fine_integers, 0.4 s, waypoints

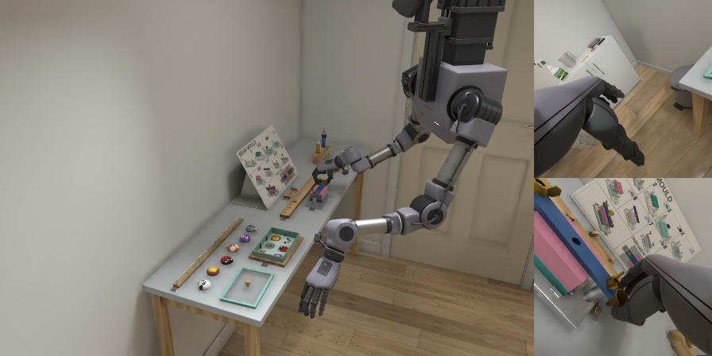R 340 -510 44, 11 -30 -95, 92 -32 21, 27, tips 15 23 124, 22 65 126, 5 65 125, -11 40 59, -27 38 54. L 590 425 118, 2 0 -100, -74 -67 -1, 96, tips 15 12 123, 26 -105 124, 5 -106 125, -16 -106 122, -40 -102 103. Base. Camera 867 1490 1048, -12 -90 -43, -99 14 -2
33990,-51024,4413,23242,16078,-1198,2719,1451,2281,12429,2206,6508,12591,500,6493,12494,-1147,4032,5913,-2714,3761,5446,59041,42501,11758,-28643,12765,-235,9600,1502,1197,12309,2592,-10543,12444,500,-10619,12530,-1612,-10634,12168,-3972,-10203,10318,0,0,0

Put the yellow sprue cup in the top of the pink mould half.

34060,-50918,8296,23238,16074,-1134,1214,1651,3431,12229,2106,5759,12392,500,6143,12397,-1152,4172,5639,-2725,3907,5179,59038,42489,11755,-28644,12765,-235,9600,1500,1195,12310,2592,-10540,12445,500,-10616,12531,-1612,-10634,12168,-3972,-10201,10319,2,-16,-2
